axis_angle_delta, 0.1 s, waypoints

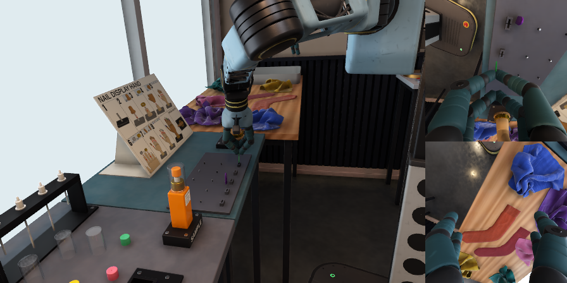R 462 -401 1118, 0 0 -100, 67 74 0, 112, tips 19 -66 131, 19 66 131, -19 66 131, -19 -66 131. L 369 223 926, 11 -24 -97, 91 42 0, 0, tips 19 5 130, 19 -7 131, -19 -5 130, -19 5 130. Base. Camera -27 976 1275, 51 -78 -36, -85 -52 -7

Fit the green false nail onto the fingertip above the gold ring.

right position: 0.0 -0.1 0.0
left position: 1.3 -5.5 5.1; rotation: -0.43 0.90 0.08 0.5; thumb: 0.0 -1.9 -1.1; index: 0.0 3.1 -2.0; middle: 0.0 2.7 -1.9; ring: 0.0 -2.7 -1.9
base: 0.0 0.0 0.0
